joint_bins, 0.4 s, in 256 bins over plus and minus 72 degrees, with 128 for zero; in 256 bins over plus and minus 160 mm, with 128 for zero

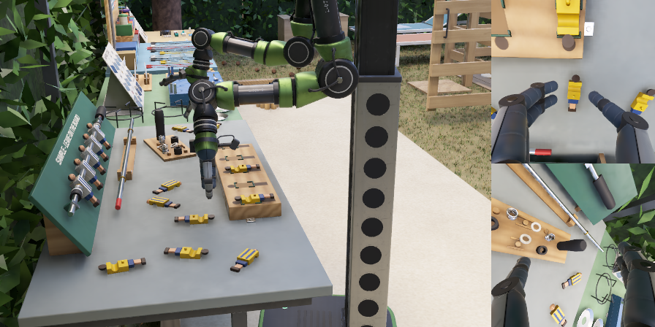R joints 14 -4 104 13 -95 12, 542 -301 996, 70 -12 -71, 60 -45 66, 126, tips 0 -75 146, 12 74 147, -12 74 147. L joints 6 -19 107 -39 -92 -86, 322 314 913, -1 -1 -100, -18 98 -1, 46, tips 0 32 145, 12 -31 147, -12 -31 146. Torso joints 810. Base. Camera 50 1741 1514, 11 -93 -35, -99 -11 -3

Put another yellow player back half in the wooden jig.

128 128 128 128 128 128 255 128 128 128 128 128 128 128 128 128 130 135 113 128 136 130 94 128 128 128 128 128 128 128 128 128 128 128 128 128
